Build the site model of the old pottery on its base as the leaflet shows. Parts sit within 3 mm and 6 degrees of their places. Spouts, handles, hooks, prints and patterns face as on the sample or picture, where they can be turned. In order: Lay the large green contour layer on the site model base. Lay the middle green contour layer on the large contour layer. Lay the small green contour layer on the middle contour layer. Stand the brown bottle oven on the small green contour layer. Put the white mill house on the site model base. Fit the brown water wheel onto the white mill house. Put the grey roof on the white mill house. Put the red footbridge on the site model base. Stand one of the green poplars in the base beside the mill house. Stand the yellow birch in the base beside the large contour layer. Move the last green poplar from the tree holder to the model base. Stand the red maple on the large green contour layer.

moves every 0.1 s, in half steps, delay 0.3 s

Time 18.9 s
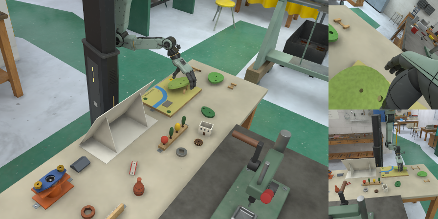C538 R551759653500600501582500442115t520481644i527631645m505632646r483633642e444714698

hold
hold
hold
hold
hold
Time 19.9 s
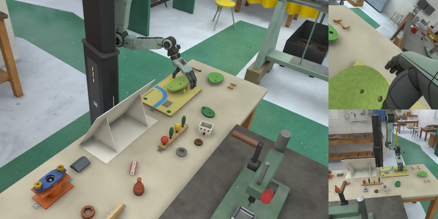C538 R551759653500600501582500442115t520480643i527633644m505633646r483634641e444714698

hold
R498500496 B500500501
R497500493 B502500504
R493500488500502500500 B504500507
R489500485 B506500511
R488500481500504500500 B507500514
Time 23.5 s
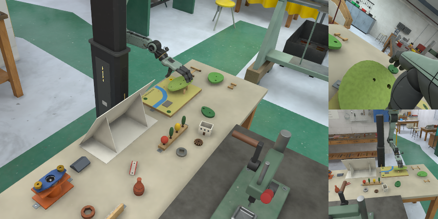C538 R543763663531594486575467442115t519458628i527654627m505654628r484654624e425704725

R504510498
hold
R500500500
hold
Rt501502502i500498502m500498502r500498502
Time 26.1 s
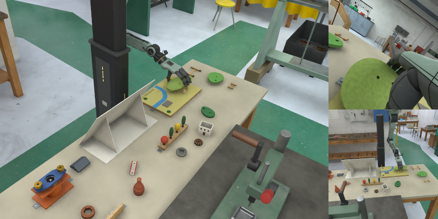C538 R544767663532594487574467442115t520472639i527642639m505640642r484633642e427705724

Rt501510503i500490504m500495502
R500500500t501510503i500490503m500496502
Rt500511503i499489504m500495502
Rt500509502m500496502
R499504503t500503501i499492503m500498502
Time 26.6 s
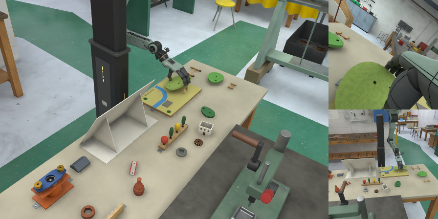C538 R544765663527596490576472441115t519487644i528630645m505629646r484630643e428706724

R497506503499498498500t500498499i500495502m500500501r500501500
R494506507499496498500t501494499i500497502
R493506509499494498500t500493498i500499501m500502500r500501500
R494504511499492498500i500498501m500501501
R495502513499492498500
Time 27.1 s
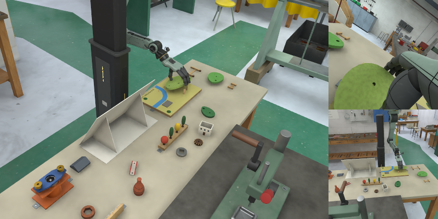C538 R544764664527596491577473442115t519489645i527627647m505626648r484631643e428706724

R494502516499490498500t501497500i500505497m500505498r500502499
R495502518500488500500t501496500i500507497m500506497
R496502515501490502500i500506497r500502499
hold
hold
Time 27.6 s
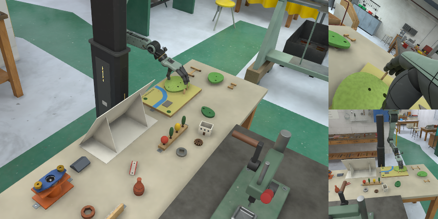C538 R542765668528596492581472448115t519481644i527629647m505630648r484632642e426704727

Rt500501500i500499500m500499500r500499500
R501498502499496503500t500498498i500503498m500502498r500503498
R501496502501492506500t500494496i500507496m500506496r500507495
R503494503501488513500t504490494i500510493m500510493r500508494
R506492504501484517500t502489494i500510492m500511492r500508494
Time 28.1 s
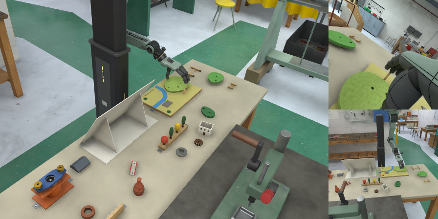C538 R542765669528596494583473451115t520479644i527632645m505633646r484633641e426704727

R507492506502480521500t497490492i500511491m500510492r500508493
R507494506504476524500t497490491i500511490m500509491r500508493
R506500504503478523500t498492492i500509492m500509492r500511491
R504506505502482519500r500508493
R502518506502486514500t500497497
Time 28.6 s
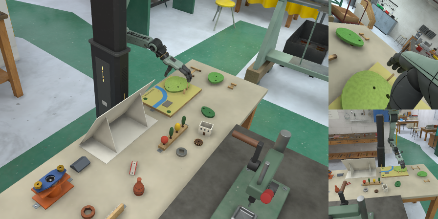C538 R542764671514599498592487464115t520464634i527647634m505648635r484646632e434708723

R502528504501492508500
R501538502
R500540500
R498540501500500500500
R498538501
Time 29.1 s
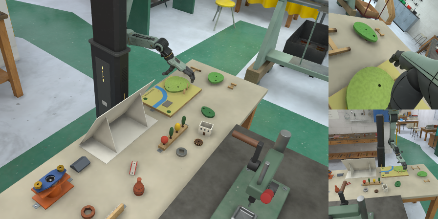C538 R543769672500600500597500477115t519457627i527654627m505655628r484655624e439710720

R493524505
R488510512
R486502519
R488500523
R491500526
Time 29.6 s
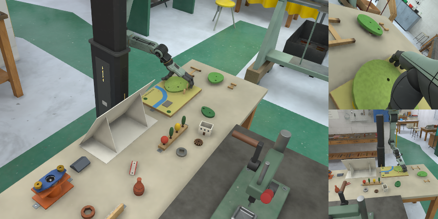C538 R542778673500600500597500477115t519457627i527654627m505655628r484655624e438710720

R493500525
R493500525m501498500
R491500524
R491500524
R491500526
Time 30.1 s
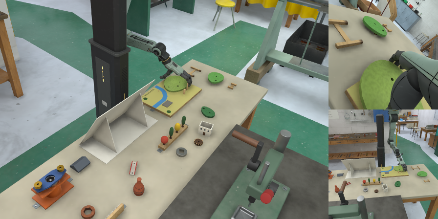C538 R539778679500600500597500477115t519457627i527655627m505656628r484655624e432708720

R493500523
R493500518
R496500511m499499500
hold
hold
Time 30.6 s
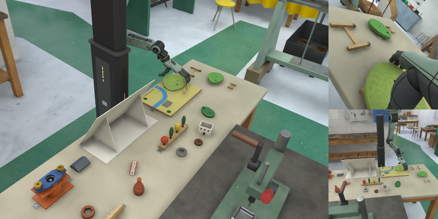C538 R537778685500600500597500477115t519457627i527655627m506655628r484655623e427707718

hold
R502498488498500501500
R503496477497498499500m500500501
R502494469496498500500
R497494464496500500500
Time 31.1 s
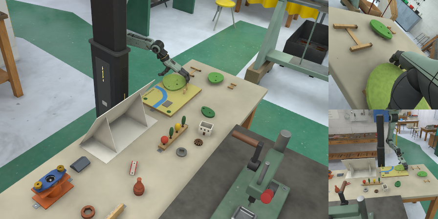C538 R537778685500600500597500477115t519457627i527655627m505654627r484655623e427707718

R496494467496500500500
R496496476
R496498486497500499500
hold
hold
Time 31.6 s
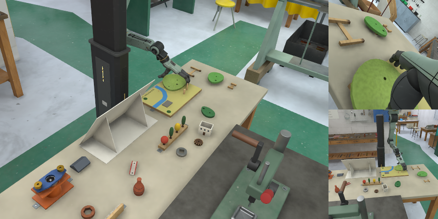C538 R536776677500600496598499478115t519457627i527655627m505654628r484655623e431707722

hold
Rt500503502i500496504m500496503r500497503
Rt500506506i500492507m500493507r500493507
Rt500510509i500490509m500490509r500491509
Rt500511508i500489509m500490509r500489509
Rt500511507i500500499m500489508r500489508
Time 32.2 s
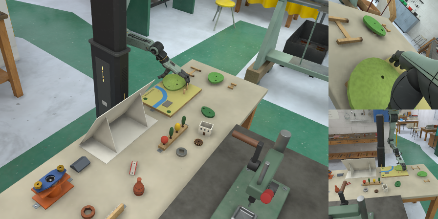C538 R536776676501600496598498478115t519459628i527652629m505652630r484653625e431707723

Rt500509507i500496502m500499500r500494504
R498502501t501509505i499491504m500497499
Rt500516506i499484507m500493499r500497501
Rt500518506i499482507m500491501r500496502
Rt500518507i499480509m501489504r500497501
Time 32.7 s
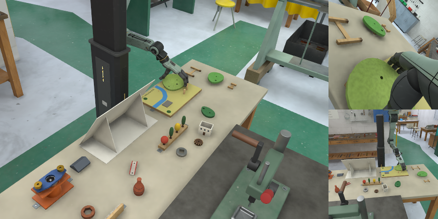C538 R536776676501600496598498478115t519469638i528646635m505645638r484640637e431707723

Rt499521509
Rr500498501
hold
R500500500
R503494503
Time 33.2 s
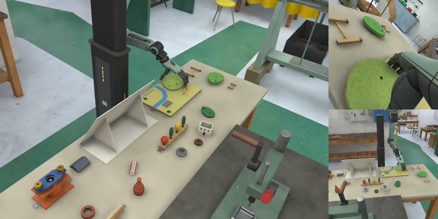C538 R537776676502600496598497478115t520470638i527644637m505642639r484638638e431707723

R506488504
R506484504
R504486500t499521508r500497501
R502492499
hold
R500498500
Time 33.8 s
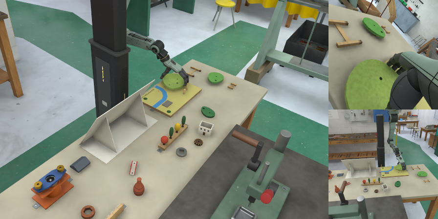C538 R537773677501600496598498478115t519470638i528643638m505642639r484637638e431707722

hold
R500492500
R500482500
R500466500
R500450500
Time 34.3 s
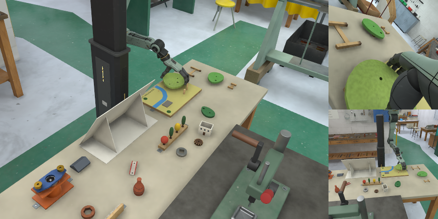C538 R538772677501600496598498478115t519470638i528643638m505641639r484637638e431707722

R505446491500504500500
R513452479502510499500
R522468466502516499500t500520507i499484506
R530486454502522499500
R536498447503526497500
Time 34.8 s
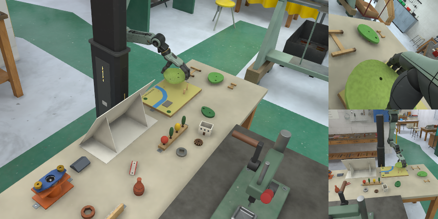C538 R539760675501600496597498475115t519470638i528642638m505641640r483637638e432708721

R535502445503528497500t500520508r501497502
R532504449501528497500
R530504454501526497500
R523502464502520499500r501495502
R516500476500512500500
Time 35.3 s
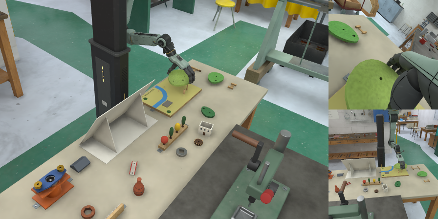C538 R548759661503600499588497452115t519470638i528643638m505641640r484637639e444712716

R509500485499506498500
hold
hold
R501498502498500501500
hold
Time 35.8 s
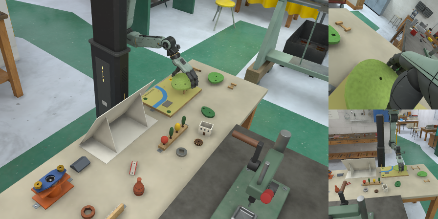C538 R552760655504600499582497442115t520470638i528642638m505641640r484636639e449713713

R500500500t498519507r500495502
R499502498
R499506498498500501500
R499508498496500502500
R499510498496500502500
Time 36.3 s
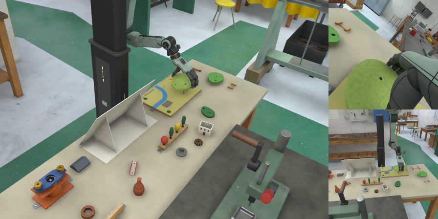C538 R552760655503600499582497443115t520470638i528643638m505641640r484636639e449713713

R500510500
R500510500
R500510500r501494502
R500510500
R500510500
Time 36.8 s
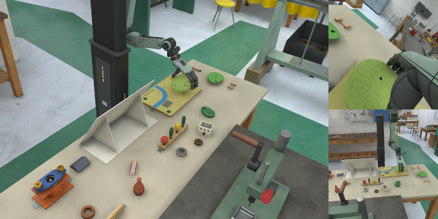C538 R552763655502600497582496443115t520470638i528643638m505641640r484636640e449713713

R500510500
R500510500
R500508500
R500508500
R498510501
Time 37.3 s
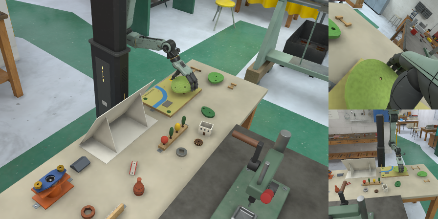C538 R552766655502600497582496443115t520470638i528643638m505641640r484636640e449713713

R498510501
R500510500t497518507
R500510500
R500510500
R500510500
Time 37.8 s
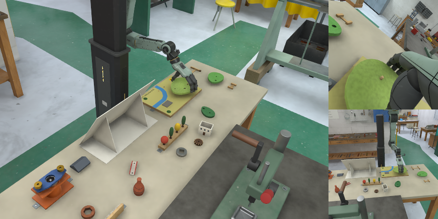C538 R552768655502600497582496443115t519470638i528643638m505641640r484636640e448713713

R500510500
R500508500
R500508500
R500510500
R500510500
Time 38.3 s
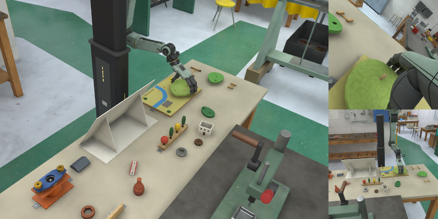C538 R552771655502600497582496443115t519470638i528642638m505641640r484636640e448713713

R500510500
R500510500
R500508500
R500506500
R500506500t499517507r501493503
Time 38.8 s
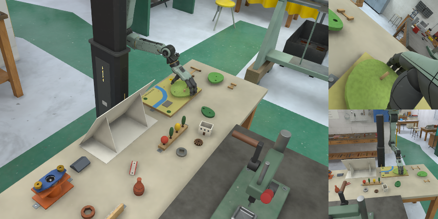C538 R552774655502600497582496443115t519470638i528642638m505641640r484636640e449713713

hold
hold
R500500500r501495502
hold
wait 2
Rt501515506i499487505m501493502r500497501
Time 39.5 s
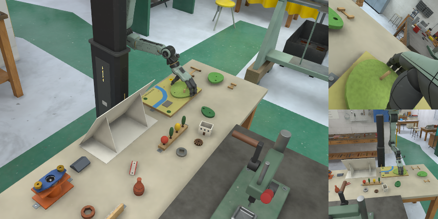C538 R552775654502600497582496443115t519470638i528642638m505641640r484636640e449713713

Rt499506503i499495502m500497501r500499500
Rt500499500i500501500m500501500r500501500
Rt499499499i500501499m500501499r500501500
Rt497499499i500501499r500501499
Rt498499499i500501499m500501499
Rt500497498i500502498m500502498r500502498
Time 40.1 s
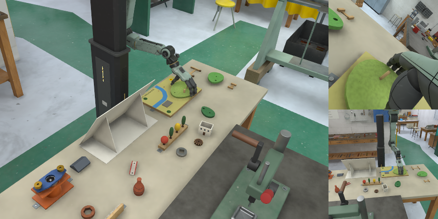C538 R552775654503600496582496443115t519469638i527643638m505642639r484637640e449713713

Rt500493494i500505495m500506494r500507495
Rt500492488i500508492m500509492r500513489
Rt501492490i500509491m500510491r500515486
Rt501496495i500506495m500506495
Ri500502498
hold
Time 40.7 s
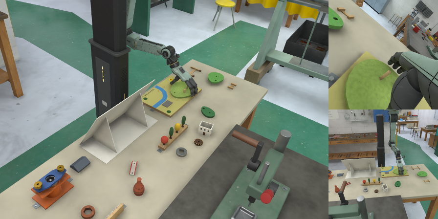C538 R552775654502600497582496443115t517461630i527650630m505650632r484647631e449713713

hold
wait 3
R500490500
R498476501
R502460504
R508448508
